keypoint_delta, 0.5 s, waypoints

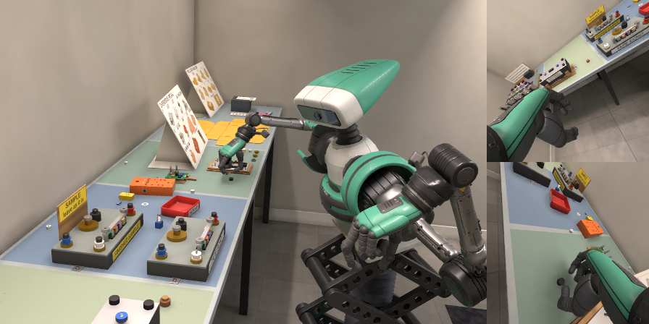R -17 638 1710, 1 100 0, -81 0 -59, 15, tips 17 26 107, 17 68 108, 6 43 74, -10 40 66, -21 39 59. L 247 438 753, -1 100 0, 100 1 1, 32, tips 15 -23 124, 24 -70 126, 6 -70 125, -10 -41 66, -21 -39 60. Base. Camera 663, 2 33 95, 100 -5 0

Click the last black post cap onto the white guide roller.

R499531500504500502496500497t499500500i500500500m500500500r500500500l500500500 L500500500495500500504500500t500500500i500500500m500500500r500500500l501500499 B500500500
